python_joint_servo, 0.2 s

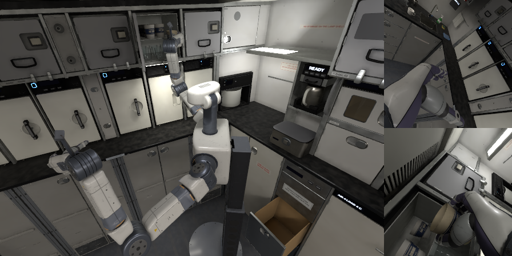R joints 124 40 -41 86 -41 -110 92, 315 -511 1865, 59 -79 15, -80 -60 2, 58, tips 15 8 124, 21 82 125, 4 80 125, -12 78 122, -28 78 109. L joints 70 48 -4 101 74 -91 97, 562 303 1547, 40 -89 -23, -85 -45 26, 96, tips 15 12 123, 21 -106 124, 4 -106 125, -13 -107 122, -28 -104 102. Torso joints 864. Base. Camera 20 761 1943, 13 -84 -52, -99 -13 -5
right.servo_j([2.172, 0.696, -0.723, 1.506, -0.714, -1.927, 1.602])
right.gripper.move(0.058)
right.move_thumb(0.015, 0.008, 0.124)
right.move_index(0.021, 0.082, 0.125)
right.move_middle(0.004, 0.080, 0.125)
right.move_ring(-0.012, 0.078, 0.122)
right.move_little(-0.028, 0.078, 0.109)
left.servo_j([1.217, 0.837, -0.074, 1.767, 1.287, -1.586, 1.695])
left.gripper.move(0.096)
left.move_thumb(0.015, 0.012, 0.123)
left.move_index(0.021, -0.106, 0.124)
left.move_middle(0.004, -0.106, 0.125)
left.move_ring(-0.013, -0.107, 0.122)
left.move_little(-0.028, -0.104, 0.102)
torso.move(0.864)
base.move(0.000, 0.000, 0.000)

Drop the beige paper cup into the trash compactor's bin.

right.servo_j([1.978, 0.726, -0.623, 1.710, -0.916, -1.974, 1.503])
right.gripper.move(0.042)
right.move_thumb(0.015, 0.013, 0.124)
right.move_index(0.021, 0.079, 0.125)
right.move_middle(0.004, 0.078, 0.125)
right.move_ring(-0.012, 0.077, 0.122)
left.servo_j([1.213, 0.838, -0.072, 1.767, 1.288, -1.584, 1.694])
